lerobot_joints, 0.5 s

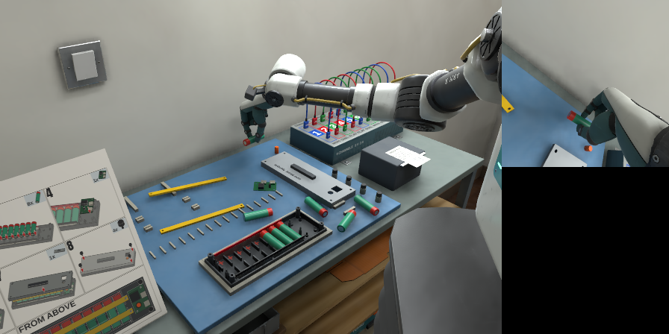R joints 8 55 76 36 -57 30, 442 -647 78, 0 0 -100, 81 -59 0, 5, tips 15 32 124, 16 59 125, 6 45 62, -10 42 56, -22 42 51. Torso joints 430. Base. Camera 239 362 595, 18 -84 -51, -98 -20 -1
{"j1.pos": 8.2, "j2.pos": 54.6, "j3.pos": 76.3, "j4.pos": 35.9, "j5.pos": -56.8, "j6.pos": 30.5, "grip.pos": 6, "thumb_x.pos": 15.4, "thumb_y.pos": 31.9, "thumb_z.pos": 124.0, "index_x.pos": 16.1, "index_y.pos": 59.5, "index_z.pos": 125.2, "middle_x.pos": 6.5, "middle_y.pos": 45.0, "middle_z.pos": 62.3, "ring_x.pos": -10.4, "ring_y.pos": 42.0, "ring_z.pos": 56.1, "little_x.pos": -21.9, "little_y.pos": 41.6, "little_z.pos": 51.0, "t1.pos": 429.8, "forward.pos": 0.0, "left.pos": 0.0, "turn_left.pos": 0.0}

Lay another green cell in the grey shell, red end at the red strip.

{"j1.pos": 7.6, "j2.pos": 54.7, "j3.pos": 77.5, "j4.pos": 35.3, "j5.pos": -57.3, "j6.pos": 31.5, "grip.pos": 0, "thumb_x.pos": 16.1, "thumb_y.pos": 41.1, "thumb_z.pos": 121.5, "index_x.pos": 17.7, "index_y.pos": 50.3, "index_z.pos": 122.1, "middle_x.pos": 6.5, "middle_y.pos": 45.0, "middle_z.pos": 62.2, "ring_x.pos": -10.6, "ring_y.pos": 42.2, "ring_z.pos": 55.9, "little_x.pos": -21.2, "little_y.pos": 40.9, "little_z.pos": 51.1, "t1.pos": 429.9, "forward.pos": -1.8, "left.pos": 77.7, "turn_left.pos": -8.2}
